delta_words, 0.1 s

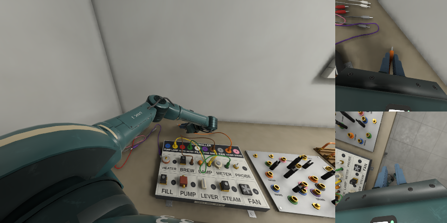R 381 349 9, 23 97 12, 44 1 -90, 22. L 94 485 544, -58 58 57, 70 0 71, 11. Base. Head 40 34. Camera 536, 0 56 83, 100 0 0

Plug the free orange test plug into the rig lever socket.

R right 0 L right 2 up 5 near 3 tipnear 1 cw 1 tipleft 1 close 11
